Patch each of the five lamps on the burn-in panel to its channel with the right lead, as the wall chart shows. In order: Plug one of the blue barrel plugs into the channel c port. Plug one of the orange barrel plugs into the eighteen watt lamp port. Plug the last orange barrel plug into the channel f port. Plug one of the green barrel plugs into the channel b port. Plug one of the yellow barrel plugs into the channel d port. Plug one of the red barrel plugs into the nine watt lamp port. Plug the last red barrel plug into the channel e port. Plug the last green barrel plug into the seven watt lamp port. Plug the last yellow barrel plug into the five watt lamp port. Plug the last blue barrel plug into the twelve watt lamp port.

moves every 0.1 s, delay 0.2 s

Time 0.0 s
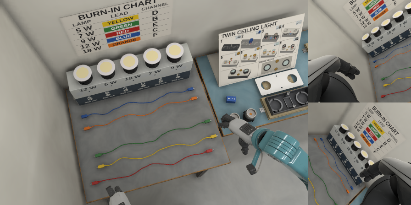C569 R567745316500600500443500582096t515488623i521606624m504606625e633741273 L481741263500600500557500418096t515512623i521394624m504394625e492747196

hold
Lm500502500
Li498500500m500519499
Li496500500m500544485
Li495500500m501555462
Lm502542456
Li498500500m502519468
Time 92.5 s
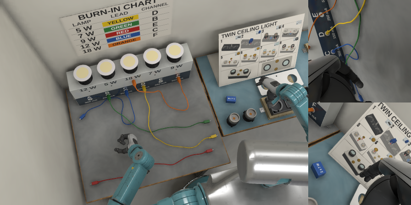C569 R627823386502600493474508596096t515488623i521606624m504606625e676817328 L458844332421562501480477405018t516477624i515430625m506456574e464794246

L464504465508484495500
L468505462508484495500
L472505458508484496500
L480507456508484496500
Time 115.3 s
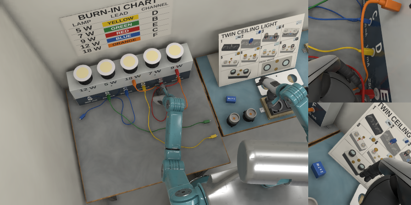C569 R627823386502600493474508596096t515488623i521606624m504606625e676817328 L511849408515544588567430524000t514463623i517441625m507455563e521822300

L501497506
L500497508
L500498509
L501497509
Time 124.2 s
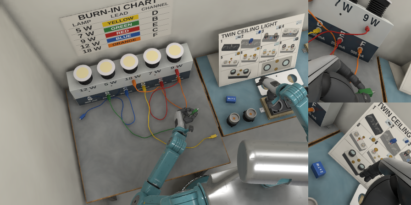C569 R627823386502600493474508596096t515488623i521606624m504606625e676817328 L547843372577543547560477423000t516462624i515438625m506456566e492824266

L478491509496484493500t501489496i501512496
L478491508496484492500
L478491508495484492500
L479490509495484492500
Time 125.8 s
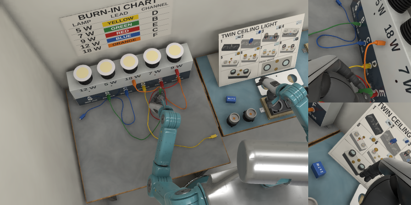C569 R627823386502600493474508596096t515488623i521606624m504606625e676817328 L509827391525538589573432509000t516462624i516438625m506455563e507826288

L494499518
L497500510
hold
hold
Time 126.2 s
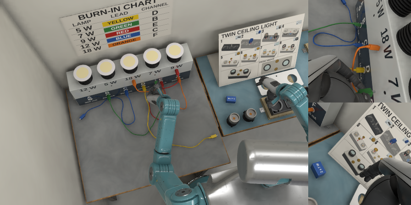C569 R627823386502600493474508596096t515488623i521606624m504606625e676817328 L505826401517540590568429519000t516462624i516438625m506455563e509821298

hold
L500500500
L500499502499501500500
L501498506499502499500
L500497508499502499500
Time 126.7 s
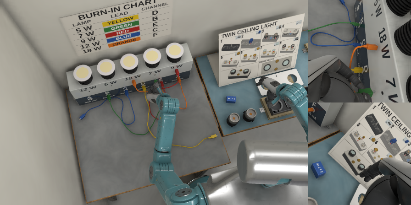C569 R627823386502600493474508596096t515488623i521606624m504606625e676817328 L505826401517540590568429519000t516462624i516438625m506455563e509821299

L499498508499502500500
L499500506
L499500505
L498500505
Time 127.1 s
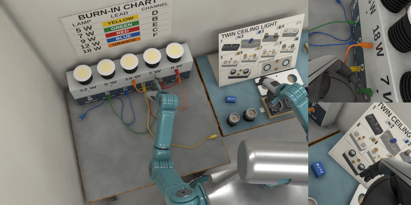C569 R627823386502600493474508596096t515488623i521606624m504606625e676817328 L505825404520542589568429518000t516462624i516438625m506455563e509819301

L498500505
L499500504
Lt503486495i502514495
Lt503484494i502517494
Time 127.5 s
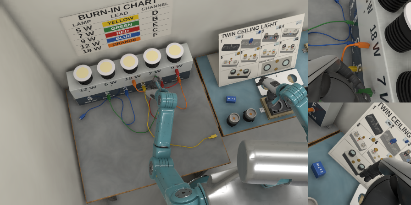C569 R627823386502600493474508596096t515488623i521606624m504606625e676817328 L505825406520542589568429518000t516462624i516438625m506455563e509818303

L500499502t504481493i503519493
Lt504479491i504521492
Lt504477490i504523491
Lt504476490i504525490
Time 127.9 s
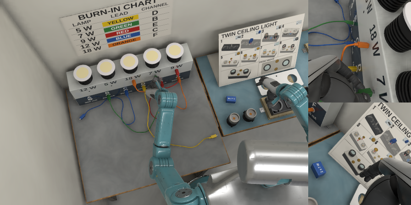C569 R627823386502600493474508596096t515488623i521606624m504606625e676817328 L505825406520542589568429518000t516462624i516438625m506455563e509818303

hold
L500500502
L500500503
L500500504
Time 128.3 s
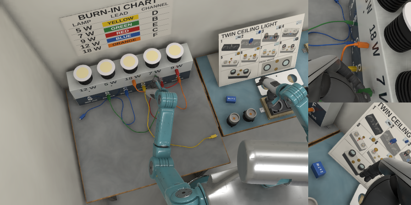C569 R627823386502600493474508596096t515488623i521606624m504606625e676817328 L505825406520542589569429518000t516461624i515438625m506455563e509818303

L499499506
L499499508
L500499508
L500499508
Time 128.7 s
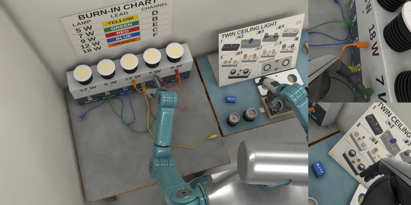C569 R627823386502600493474507596096t515488623i521606624m504606625e676817328 L504825407520542589568429518000t516461624i515438625m506455563e509818304

L500499508
L499499508
L499500506
L499500505
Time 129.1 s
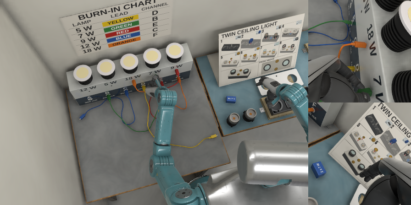C569 R627823386502600493474508596096t515488623i521606624m504606625e676817328 L504825408520542588568429518000t516460624i515438625m506455563e509817305

L499501505
L500501503
L500500501
hold
hold
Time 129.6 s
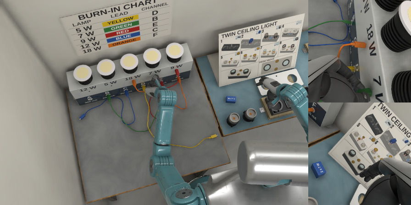C569 R627823386502600493474507596096t515488623i521606624m504606625e676817328 L504825408520542589568429518000t516461624i515438625m506455563e509817305

Lt503479491i504523491
L500500503t502490497i502511497
Lt500501500i500499500
L499499501
L498495490t500502500i500499500
L497490477501502501500t500502500i500499500e490507484
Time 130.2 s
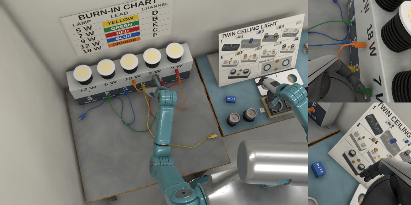C569 R627823386502600493474508596096t515488623i521606624m504606625e676817328 L504825408520542589569429518001t516462624i515436626m506455563e509817305

L498487469502507504500t500504500i500497500e483509475
L500487468503513507500t500512500i500492500m500501505
L506491469504516508500i500494500m500501504
L513496471505516508500t500509500i500498500m500501507
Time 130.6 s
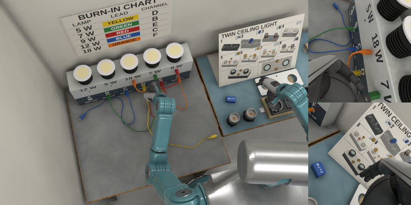C569 R627823386502600493474508596096t515488623i521606624m504606625e676817328 L503821399524541588572432512006t516465624i515434626m506455563e505820299

L519504475505516508500t499504500m500501507
L523510478504516508500m500500506e489505467
L525514481504516508500m500501503e490503469
L526515483505516508500m500500502e492502470
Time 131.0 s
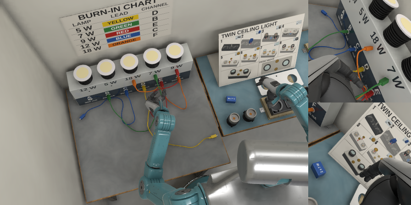C569 R627823386502600493474508596096t515488623i521606624m504606625e676817328 L510820387540539583580441489017t515475624i515430626m506457571e499824284

L526515483505516508500e493501472
L526515483505516508500e492499475
L525515484504516508500
L525515484504516508500
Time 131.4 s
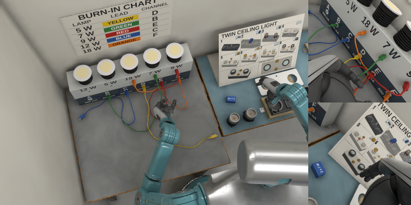C569 R627823386502600493474508596096t515488623i521606624m504606625e676817328 L521826378553539575582453466017t515476624i515430626m506457574e495825272

L526515483505516508500
L526515483505516508500
L526515484505516508500
L526515484504516508500
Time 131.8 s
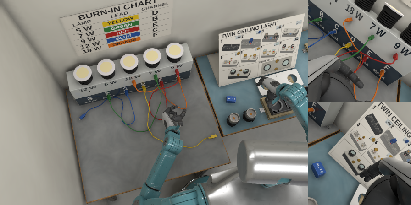C569 R627823386502600493474508596096t515488623i521606624m504606625e676817328 L533833371565541564576466445017t515476624i515430626m506457574e492824263

L526515483504515508500
L526514484505515508500e492494495
L526514484505516508500e491494498
L526514484504516508500
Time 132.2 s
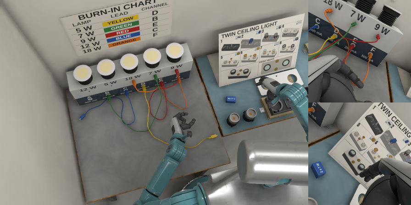C569 R627823386502600493474508596096t515488623i521606624m504606625e676817328 L544839363573546551565479427017t515476624i515430626m506457574e490822258

L525514482504516508500
L523514480504516508500
L519513476504516508500
L516511474504515508500
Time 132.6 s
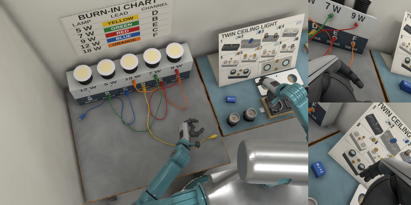C569 R627823386502600493474508596096t515488623i521606624m504606625e676817328 L555845355577552537548491412017t515476624i515430626m506457574e487820257

L512509474503510505500
L509508477
L505505486500501500500
L501501495
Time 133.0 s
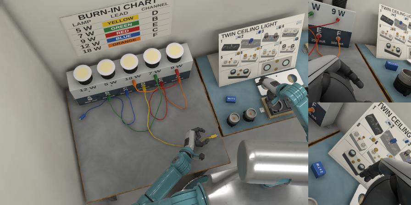C569 R627823386502600493474508596096t515488623i521606624m504606625e676817328 L561850344578557526532500405017t515476624i515430626m506457574e484818254

hold
L500500500
L502501501
L509505505
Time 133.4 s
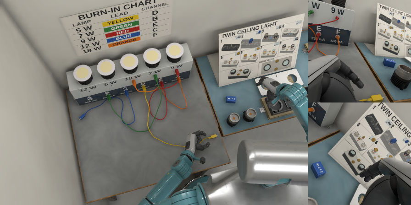C569 R627823386502600493474508596096t515488623i521606624m504606625e676817328 L562851341578557526532500405017t515476624i515430626m506457574e485818251

L515510509
L517513510e515511512
L514514509e513509511
L510513506e511507506
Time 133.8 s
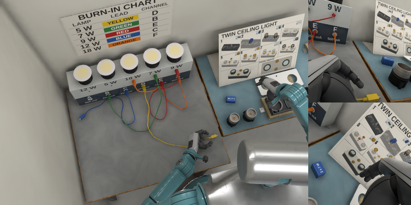C569 R627823386502600493474508596096t515488623i521606624m504606625e676817328 L566854344578557526532500405017t515476624i515430626m506457574e488821253

L506511503e509505502
L503507501e505503501
Le502501500
L500503500
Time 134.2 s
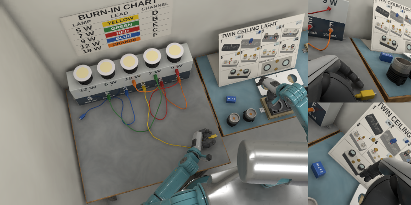C569 R627823386502600493474508596096t515488623i521606624m504606625e676817328 L570859346578557526532500405017t516476624i515430626m506457574e493824255

Lt499501500
Lt499498500i499504499
Lt499496500i499506500
L500504500
Lt499496500i500506500
Lt499496500i500508499
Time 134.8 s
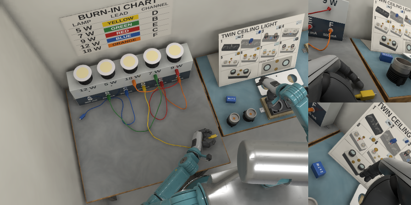C569 R627823386502600493474508596096t515488623i521606624m504606625e676817328 L570859346578557526532500405015t516475624i515432626m506457574e493824256

Lt499496500i500508499
Lt499496500i500508499
Lt499496500i501506500
Lt499495500i501507500
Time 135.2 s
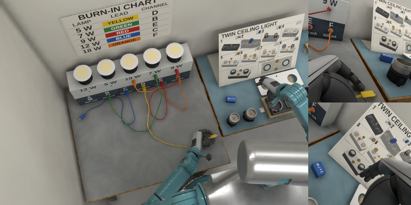C569 R627823386502600493474508596096t515488623i521606624m504606625e676817328 L570859346578557526532501405008t516471624i516438626m506457574e493824256

Lt499495500i501507500
Lt499499500i500504499
Lt499490496i501513495m500500499
L500502500t500480492i503522490m500500497
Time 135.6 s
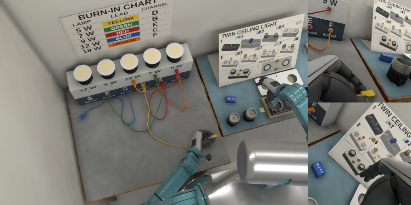C569 R627823386502600493474508596096t515488623i521606624m504606625e676817328 L570859346578557526532500405003t517468625i516442627m506457574e493824256

L498494504499499500500t502473489i505527487
L493484509499497499500t501474489i503525487m500500497
L481477513498492496500t503477491i499523489m500500497
L468477513496487493500t505485495i501515494m500500497
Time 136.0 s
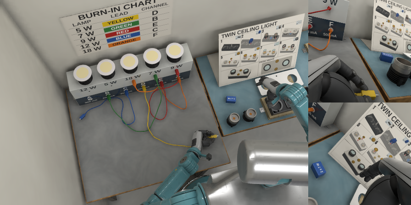C569 R627823386502600493474508596096t515488623i521606624m504606625e676817328 L570858347578557526532500405001t515466624i521444626m506457572e493824256

L459482511495485491500t505488497i501512496m500500497
L455486510496484491500t505485495i501515494m500500497
L453488509496483492500t503487496i501514495m500500497
L453489509495483492500m500500497e490492490
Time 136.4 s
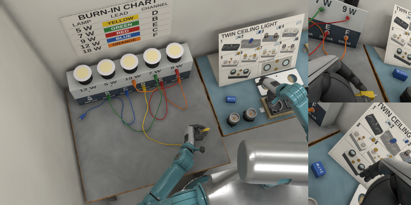C569 R627823386502600493474508596096t515488623i521606624m504606625e676817328 L558849353578552536547491412001t515467624i517443626m506457568e489822255

L453490509495483491500t502484495i503517494m500500497e489492493
L453490509496483491500t502481494i503519492m500499498
L453490508496483491500t502479492i504522490
L454490509496484492500t503476491i505524489m500499499
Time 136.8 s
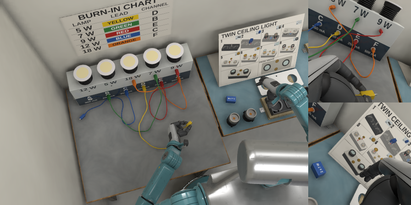C569 R627823386502600493474508596096t515488623i521606624m504606625e676817328 L538844357573545551565478427001t517467624i516443626m507456565e485818250

L454490509495484492500t502479492i504521491
L453490509495483492500t502481493i503518492e491493503
L453490509495483491500t502479492i504521491e491493504
L453490509496483491500t502476491i504523489e492495506
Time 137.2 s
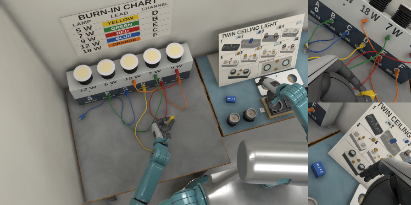C569 R627823386502600493474508596096t515488623i521606624m504606625e676817328 L517839362565540565576465446002t517467624i516444626m507455563e482815249

L454490510496483492500t502474490i505526488e493496508
L454490510495483492500
L454489509495484492500
L454490509495484492500
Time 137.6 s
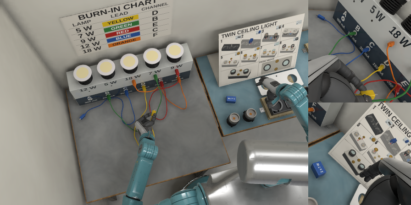C569 R627823386502600493474508596096t515488623i521606624m504606625e676817328 L497835367552538577582451469002t517466624i517444626m507455563e478813251

L454490510495483492500
L454489511496483491500e492495521
L455489514496483491500e492494526
L458490518495484492500
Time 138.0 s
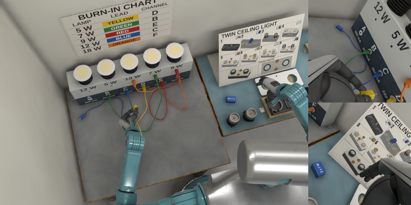C569 R627823386502600493474508596096t515488623i521606624m504606625e676817328 L476830371537538585579440493001t517466624i516443626m507455563e475811258

L467493523496487494500
L477496526497490495500
L486498524498494497500
L492499520
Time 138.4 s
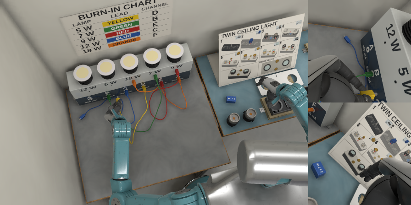C569 R627823386502600493474508596096t515488623i521606624m504606625e676817328 L459826379522540589571431513001t517466624i516443626m507455563e473809271

L496500511t502478491i504524489
Lt502486495i503516493
Lt502489496i502513495
hold
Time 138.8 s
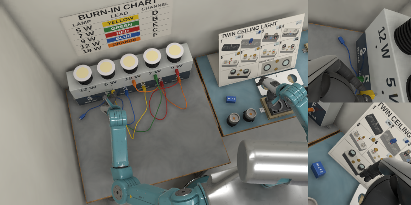C569 R627823386502600493474508596096t515488623i521606624m504606625e676817328 L454826388519541589568429518001t517466624i516443626m507455563e475808281

hold
hold
L499500503498499500500
L499501506496498499500
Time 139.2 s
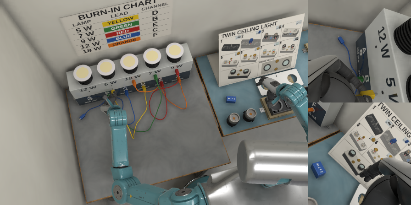C569 R627823386502600493474508596096t515488623i521606624m504606625e676817328 L454826388519541589568429518002t517467624i517443626m507455563e475808281

L499501507497498499500
L499500506
L498500505
L498500505
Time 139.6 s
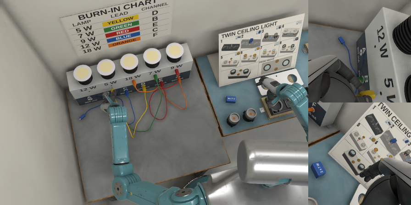C569 R627823386502600493474508596096t515488623i521606624m504606625e676817328 L454826390517544588567429522002t517467624i517443626m507455563e476807284

L499500506
L499499505
L499500503t501486496i502514495
Lt501484495i502516494
